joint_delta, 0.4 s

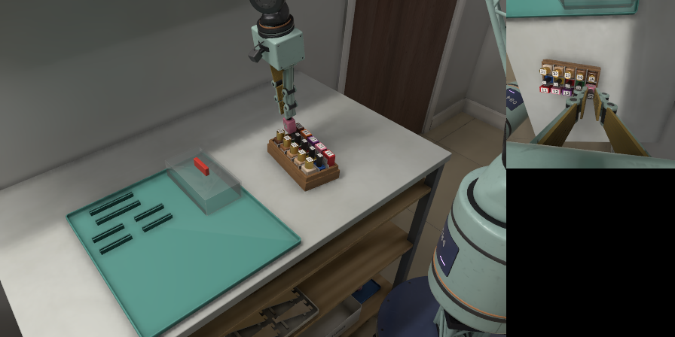R joints 19 24 118 -11 45 -47, 584 -234 156, -13 -9 -99, 59 -81 0, 17. Torso joints 23. Base. Camera 528 831 827, 11 -76 -64, -99 -13 -2

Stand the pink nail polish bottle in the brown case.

R501513508495481504491 B500500500
